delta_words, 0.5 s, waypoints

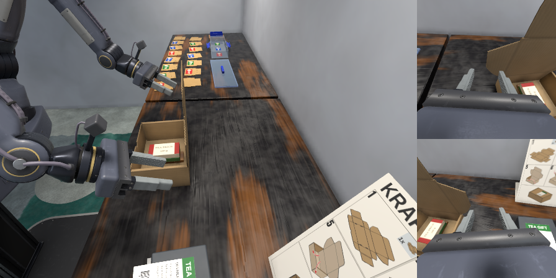R -103 338 324, 82 49 29, 33 0 -94, 56. L -143 351 752, 86 50 -9, -10 -1 -99, 56. Base. Camera 1307, -1 61 79, 100 2 0

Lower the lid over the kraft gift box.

R right 22 up 3 away 4 tipaway 3 ccw 2 tipright 10 L right 8 up 15 away 58 cw 4 tipright 10 B500500500
